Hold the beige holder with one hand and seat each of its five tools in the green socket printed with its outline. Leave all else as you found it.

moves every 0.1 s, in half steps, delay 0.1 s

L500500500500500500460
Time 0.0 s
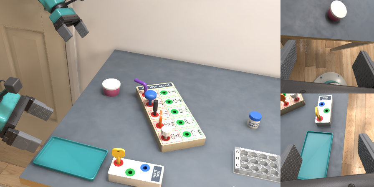C536 R450625384585553499499500400094 L447630516560564452458474413094

R506498504502498500500 L506498498500502500460
R516494512504494502500 L516496492500504498460
R531488523506490502500 L532494487500508496460
R547484533508484504500 L549492481500512494460
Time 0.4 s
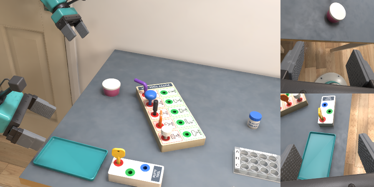C536 R452624386584554503502502400094 L449630515560563451456474414066

R565480544510478506500 L567490476500516492460
R577474554510476508500 L579488470500518490460
R582472558508474510500 L585490466500520490460
R584470560506472510500 L587492466500518492465
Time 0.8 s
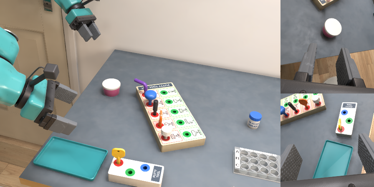C536 R467619397579557520518509402094 L465628509557560443444477420030

R580472558504472512500 L583494468502516494500
R579472554502474512500 L579496470502516494500
R579472554498476510500 L579498470502516494500
R580472558496476510500 L583502470504516494500
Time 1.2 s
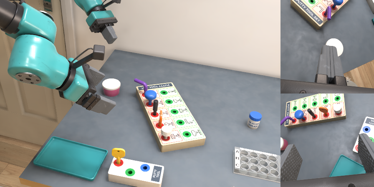C536 R485613409568563536536514408094 L483626502551558437433481429000

R580472558494478512500 L585504470506514494500
R583472556490480512500 L587506468506512494500
R583472556488482510500 L587508468508512494500
R583472554488484510500 L585510468508510494500
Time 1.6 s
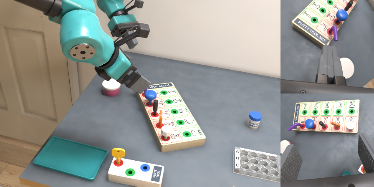C536 R503606422555572542550511414094 L502627495546559434424487436000

R583472552488488508500 L585512470508508494500
R581474550486490506500 L585516470508508494500
R579476548486492504500 L581518470510506494500
R571476544488496502500 L571516476510504494500
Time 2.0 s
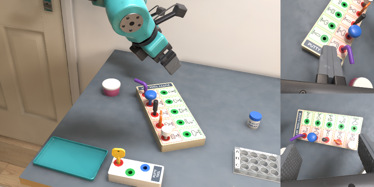C536 R521601433547579539558506418094 L521630488543562435419494441000

R557480534490500500500 L557512479506502496500
R539486525492502498500 L540510487504500496500
R524492515 L524506493504500496500
R512496504 L512502496
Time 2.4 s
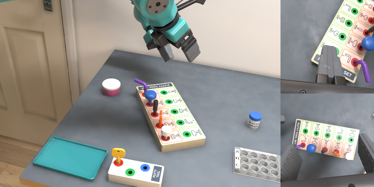C536 R532597440546582533558500418094 L531633484544564437418499442000

hold
R500500500
hold
R498502504498498500482 L502506502498500498500
R494510510498492500500 L510524504494500496500
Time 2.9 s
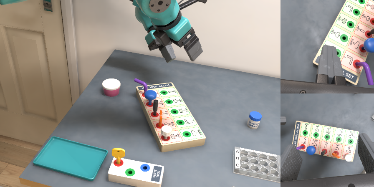C536 R533597440547582533558500418094 L532633484544564438418500442000

R490518518500482500500 L514542504492500496500
R483528526498474500500 L514558504490500494500
R479534533498468502500 L512566504492500494500
R477538537498466502500 L508570504
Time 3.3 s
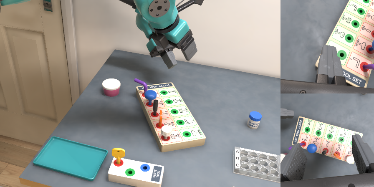C536 R530600444543582538567499426076 L535641485546559434418500443000

R477536535498466502500 L502558502
R475534535498464502500 L500540500
R477536535498466502500 L500524500
R477536535498466502500 L500518500
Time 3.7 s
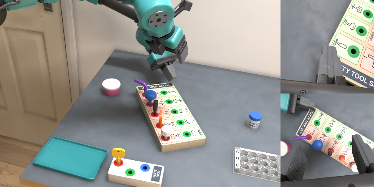C536 R525609452530584546585499447076 L536654485547558433418500442000

R475538535498466502500 L498516500
R475538533498466500500 L498510500
R475536535498464500500
R477538535498466502500
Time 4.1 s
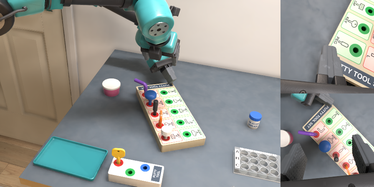C536 R520617460517585551596498470076 L536656485547557433418501442000

R477536533496466502500
R477536531496466502500
R479532527498466502500
R483530520498466502500
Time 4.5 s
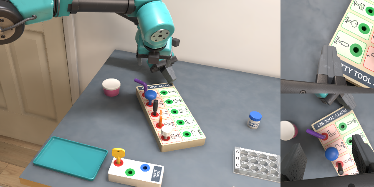C536 R514625467503586551600499497076 L536656485547557433418501442000

R488534518498472502500
R485554522498482502500
R485566522500490500500
R492560512
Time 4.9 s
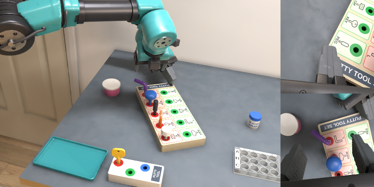C536 R511633472491587549598500518076 L536656485547557433418501442000

R498544504
R500522500
R500506500
hold
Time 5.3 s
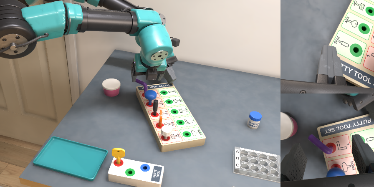C536 R510643474491587549598500519076 L536656485547557433418501442000

hold
R500518500
R500536502
R502546500
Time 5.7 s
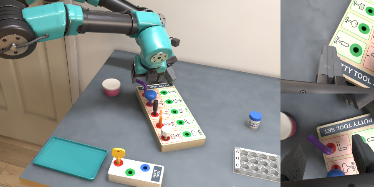C536 R510646474491587549598500519076 L536656485547557433418501442000

R502538500
R500524500
R500508500
hold
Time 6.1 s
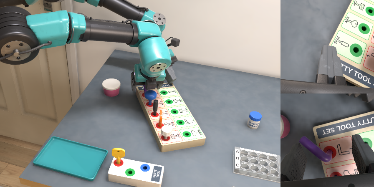C536 R510652474491587549598500519076 L536656485547557433418501442000

R500500500500500500460
R500500500500500500460
R500500500500500500460
R500500500500500500460
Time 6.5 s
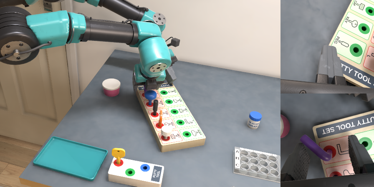C536 R510652474491587549598500519061 L536656485547557433418501442000

R500500500500500500460
R500500500500500500460
R500500500500500500462
hold
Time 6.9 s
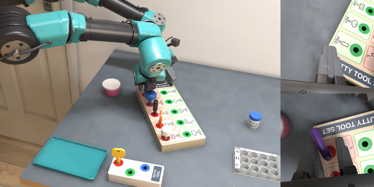C536 R510652474491587549598500519025 L536656485547557433418501442000

hold
hold
hold
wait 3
R500480500
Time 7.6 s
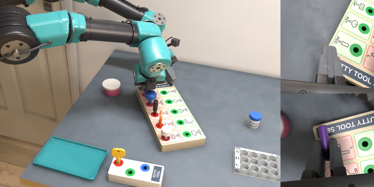C536 R510652474491587549598500519011 L536656485547557433418501442000

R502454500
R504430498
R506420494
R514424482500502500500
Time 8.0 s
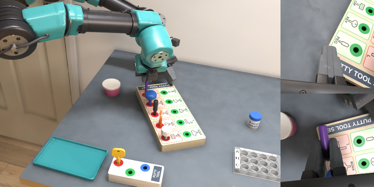C536 R510641473491587549598500519011 L536656485547557433418501442000

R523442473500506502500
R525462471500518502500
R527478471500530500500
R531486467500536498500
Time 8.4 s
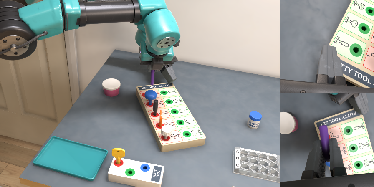C536 R515629468495587550600500509011 L536656485547557433418501442000

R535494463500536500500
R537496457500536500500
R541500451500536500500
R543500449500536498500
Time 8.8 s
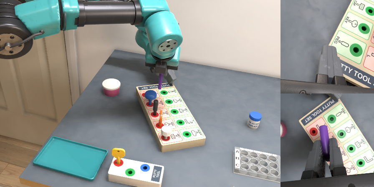C536 R522628459509587549598500481011 L536656485547557433418501442000

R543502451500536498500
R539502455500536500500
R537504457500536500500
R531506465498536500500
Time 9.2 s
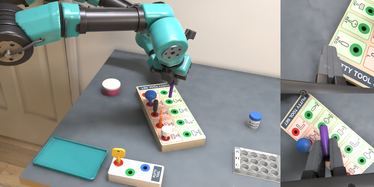C536 R532628448522586545589500455011 L536656485547557433418501442000

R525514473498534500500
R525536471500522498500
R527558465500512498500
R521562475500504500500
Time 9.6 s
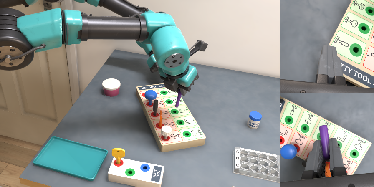C536 R538634441531587539578500438011 L536656485547557433418501442000

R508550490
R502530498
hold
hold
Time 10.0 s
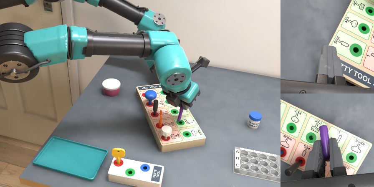C536 R539643439532587539578500437011 L536656485547557433418501442000

R500500500
hold
R502502500506500496500
R502502500512500490500
R502502500514500488500
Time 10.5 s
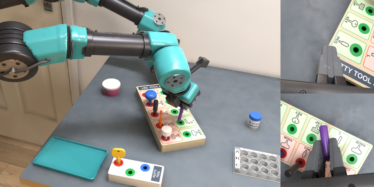C536 R540643439533585541578500437011 L536656485547557433418501442000

R502500500514500488500
R502506500
R500508498502500498500
R500510500
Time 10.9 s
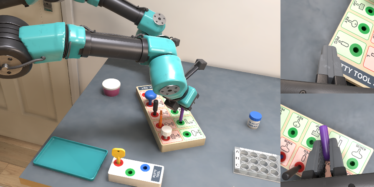C536 R540644439539579548578500437011 L536656485547557433418501442000

R500508498
R500514500
R500516500
hold
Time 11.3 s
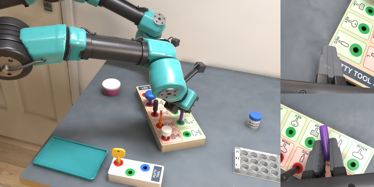C536 R540646439539579548578500437011 L536656485547557433418501442000

hold
R500500500
hold
hold
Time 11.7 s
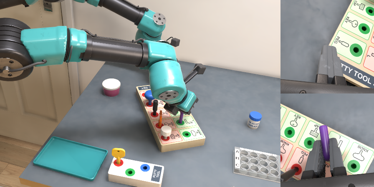C536 R540647439539579548578500437011 L536656485547557433418501442000

hold
hold
R500510500
R500520500
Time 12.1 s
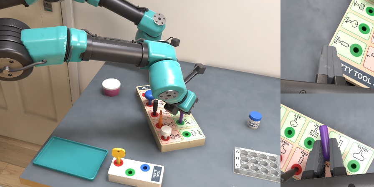C536 R540647439539579548578500437011 L536656485547557433418501442000

R500524500
R500522500500500500512
R500522500
hold
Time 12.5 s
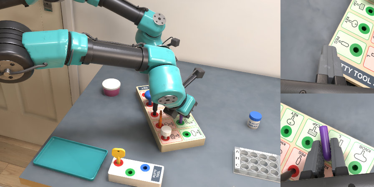C536 R540652439539579548578500437019 L536656485547557433418501442000

hold
hold
hold
R500482500
R498462500500500500512
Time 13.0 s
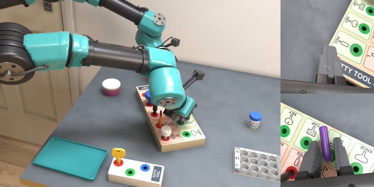C536 R540652439539579548578500437023 L536656485547557433418501442000

R486452496498496502500
R472454491494492504500
R446472487488484508500
R428492482486478510500
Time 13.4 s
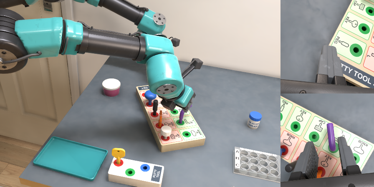C536 R535642438535581547580499441035 L536656485547557433418501442000

R436500482488482510500
R454502487490486508500
R478502493
R494502498
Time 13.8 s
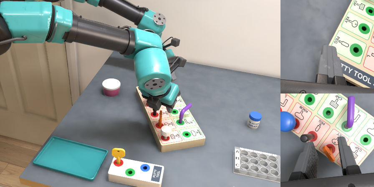C536 R523642435525586544587500451035 L536656485547557433418501442000

hold
hold
hold
R500516500
R500532500
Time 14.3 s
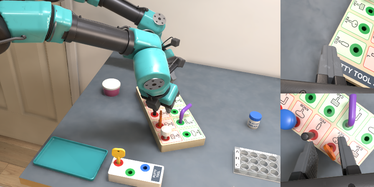C536 R523642434525587544587500451035 L536656485547557433418501442000

R500540500
R500534500
R500522500
hold
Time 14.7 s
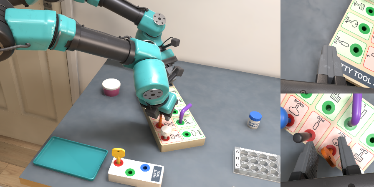C536 R523650434524587544587500451035 L536656485547557433418501442000

hold
R500500500500500500465
hold
hold
hold
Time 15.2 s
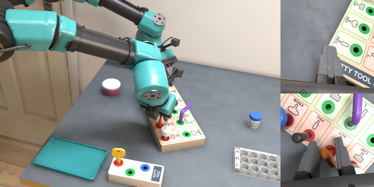C536 R523650434525587544587500451022 L536656485547557433418501442000

hold
hold
hold
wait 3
R500478500
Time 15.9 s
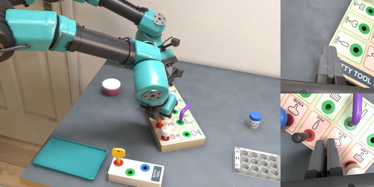C536 R523650434525587544587500451005 L536656485547557433418501442000

R502456502500502500500
R508444516500506500500
R513450536500512500500
R522468567500522500500
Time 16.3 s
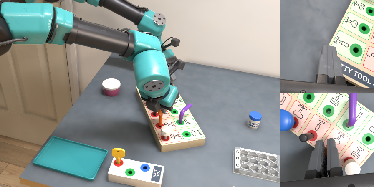C536 R523643436525587543586500449005 L536656485547557433418501442000

R532492591500530500500
R535502605500534500500
R533502597500534498500
R524512573500524498500
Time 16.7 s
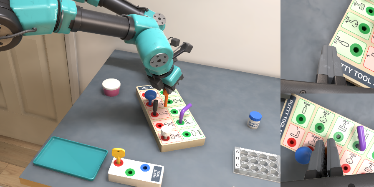C536 R529638454533587537574500433005 L536656485547557433418501442000

R513520540500514498500
R506514516
R502504504
hold
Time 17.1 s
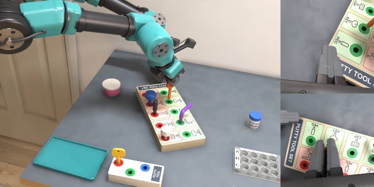C536 R533641464538587532565500424005 L536656485547557433418501442000

hold
hold
hold
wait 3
R502504502496500506500
